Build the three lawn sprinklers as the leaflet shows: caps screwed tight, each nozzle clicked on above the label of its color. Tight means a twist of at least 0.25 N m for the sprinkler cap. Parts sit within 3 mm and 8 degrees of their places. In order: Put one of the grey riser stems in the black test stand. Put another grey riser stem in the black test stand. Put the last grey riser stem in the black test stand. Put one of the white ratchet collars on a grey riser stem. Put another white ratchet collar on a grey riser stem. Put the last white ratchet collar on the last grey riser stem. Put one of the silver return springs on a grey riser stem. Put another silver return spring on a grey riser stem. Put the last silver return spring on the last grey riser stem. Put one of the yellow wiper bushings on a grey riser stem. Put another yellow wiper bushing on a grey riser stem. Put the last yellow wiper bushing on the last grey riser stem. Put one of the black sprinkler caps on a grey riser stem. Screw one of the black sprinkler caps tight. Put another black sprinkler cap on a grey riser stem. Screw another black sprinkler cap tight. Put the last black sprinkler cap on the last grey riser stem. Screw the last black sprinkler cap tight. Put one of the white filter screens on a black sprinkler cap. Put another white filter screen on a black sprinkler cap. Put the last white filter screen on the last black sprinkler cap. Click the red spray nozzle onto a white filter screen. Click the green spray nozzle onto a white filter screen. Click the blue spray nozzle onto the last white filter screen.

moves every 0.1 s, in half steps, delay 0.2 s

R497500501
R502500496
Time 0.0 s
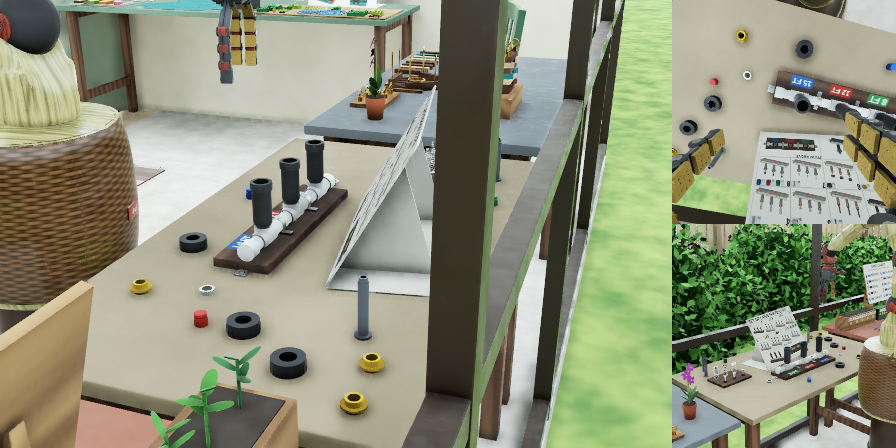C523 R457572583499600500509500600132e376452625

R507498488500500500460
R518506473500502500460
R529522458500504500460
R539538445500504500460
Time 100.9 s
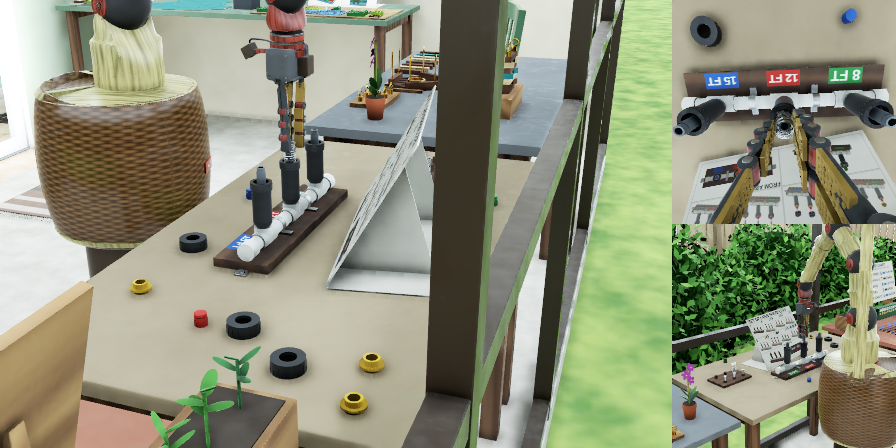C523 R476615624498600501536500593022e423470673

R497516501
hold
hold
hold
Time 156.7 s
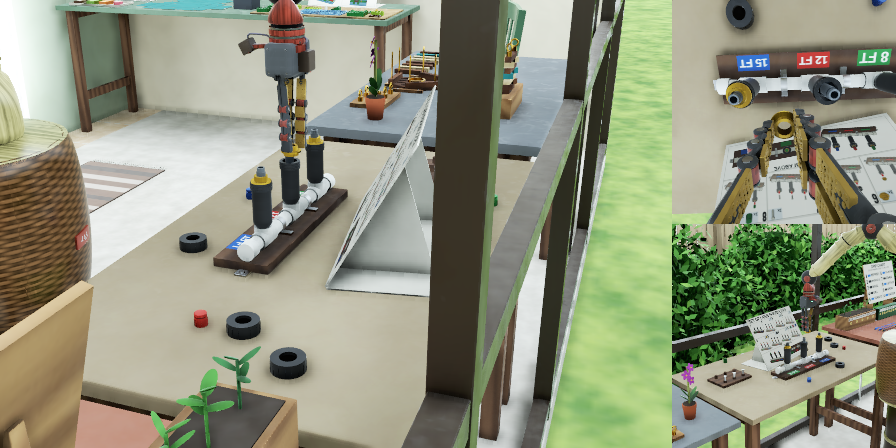C523 R477606611500600499536501593023e396470605

R496500550
R497508532
hold
hold
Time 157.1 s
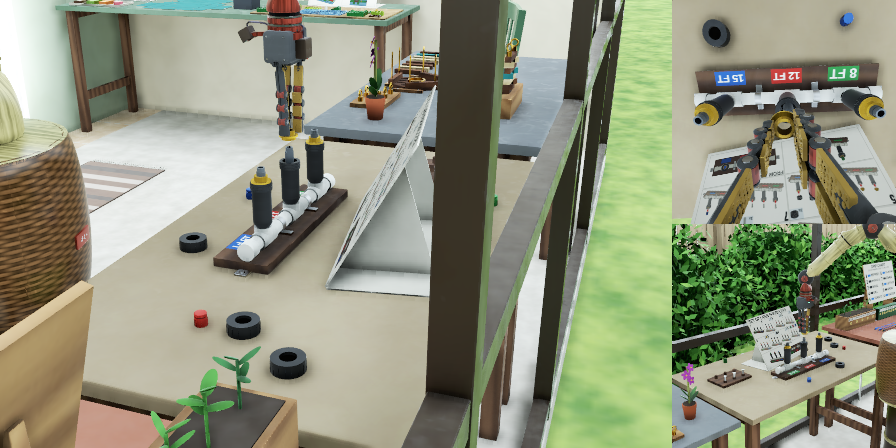C523 R476605624499600499536501593023e396470610

R498500499
hold
hold
hold
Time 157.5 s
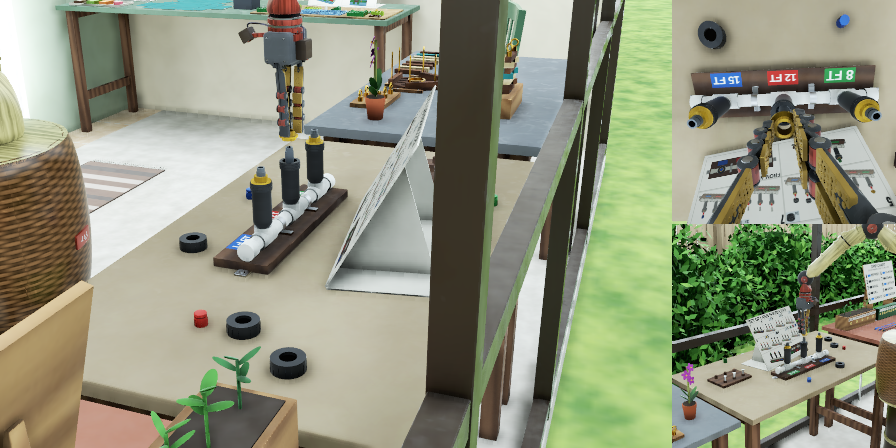C523 R476605624499600499536501593023e396470610

R498500495
hold
hold
hold
R497510497
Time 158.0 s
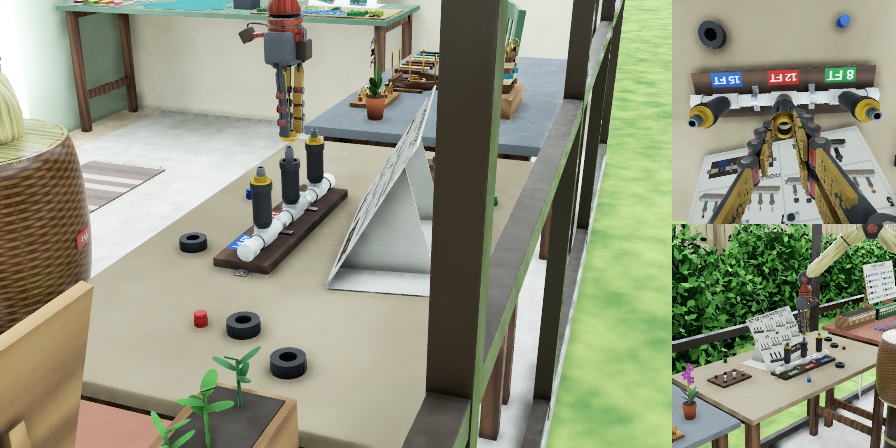C523 R476605624499600500536501593023e396470610

R498518499
R498520499
R498514499
R496512498
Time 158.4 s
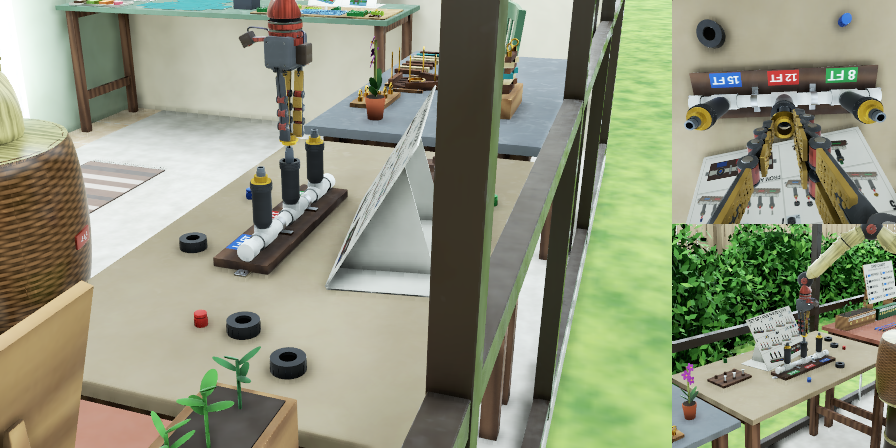C523 R476608624499600499536501593023e397472611

R496512498
R497512497
R499510497
R499508497
